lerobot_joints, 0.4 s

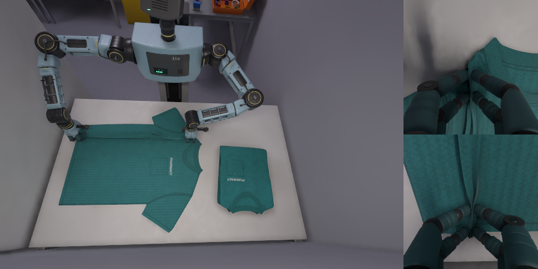R joints 1 98 -30 103 92 -60 11, 360 -490 17, 0 0 -100, 100 0 0, 1, tips 18 -6 131, 19 11 131, -19 9 130, -19 -10 129. L joints 71 44 -96 121 -111 81 79, 361 117 18, 0 0 -100, 100 0 0, 0, tips 18 7 131, 19 -10 131, -19 -8 132, -19 8 132. Torso joints 679. Base. Camera 832 81 1056, -43 9 -90, 2 100 9
{"right_j1.pos": 0.9, "right_j2.pos": 97.7, "right_j3.pos": -30.2, "right_j4.pos": 102.9, "right_j5.pos": 91.6, "right_j6.pos": -59.5, "right_j7.pos": 10.6, "right_grip.pos": 1, "right_thumb_x.pos": 18.3, "right_thumb_y.pos": -6.1, "right_thumb_z.pos": 131.1, "right_index_x.pos": 18.6, "right_index_y.pos": 10.8, "right_index_z.pos": 131.2, "right_middle_x.pos": -18.6, "right_middle_y.pos": 9.1, "right_middle_z.pos": 129.7, "right_ring_x.pos": -18.6, "right_ring_y.pos": -9.7, "right_ring_z.pos": 129.2, "left_j1.pos": 71.4, "left_j2.pos": 44.1, "left_j3.pos": -95.6, "left_j4.pos": 120.5, "left_j5.pos": -111.4, "left_j6.pos": 81.0, "left_j7.pos": 78.7, "left_grip.pos": 0, "left_thumb_x.pos": 18.4, "left_thumb_y.pos": 6.7, "left_thumb_z.pos": 130.5, "left_index_x.pos": 18.6, "left_index_y.pos": -9.9, "left_index_z.pos": 131.0, "left_middle_x.pos": -18.6, "left_middle_y.pos": -8.5, "left_middle_z.pos": 131.8, "left_ring_x.pos": -18.6, "left_ring_y.pos": 7.8, "left_ring_z.pos": 132.0, "t1.pos": 678.9, "forward.pos": 0.0, "left.pos": 0.0, "turn_left.pos": 0.0}

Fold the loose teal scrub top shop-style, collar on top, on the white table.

{"right_j1.pos": 2.5, "right_j2.pos": 101.2, "right_j3.pos": -30.4, "right_j4.pos": 104.5, "right_j5.pos": 94.8, "right_j6.pos": -60.3, "right_j7.pos": 10.3, "right_grip.pos": 0, "right_thumb_x.pos": 18.4, "right_thumb_y.pos": 21.7, "right_thumb_z.pos": 112.2, "right_index_x.pos": 18.6, "right_index_y.pos": -29.5, "right_index_z.pos": 100.6, "right_middle_x.pos": -18.6, "right_middle_y.pos": -27.4, "right_middle_z.pos": 102.9, "right_ring_x.pos": -18.6, "right_ring_y.pos": 25.6, "right_ring_z.pos": 103.7, "left_j1.pos": 74.7, "left_j2.pos": 44.8, "left_j3.pos": -95.0, "left_j4.pos": 122.2, "left_j5.pos": -108.0, "left_j6.pos": 82.6, "left_j7.pos": 78.8, "left_grip.pos": 0, "left_thumb_x.pos": 18.4, "left_thumb_y.pos": -21.0, "left_thumb_z.pos": 112.4, "left_index_x.pos": 18.6, "left_index_y.pos": 30.6, "left_index_z.pos": 100.2, "left_middle_x.pos": -18.6, "left_middle_y.pos": 32.6, "left_middle_z.pos": 98.6, "left_ring_x.pos": -18.6, "left_ring_y.pos": -33.7, "left_ring_z.pos": 97.8, "t1.pos": 678.1, "forward.pos": 0.0, "left.pos": -0.1, "turn_left.pos": 0.0}
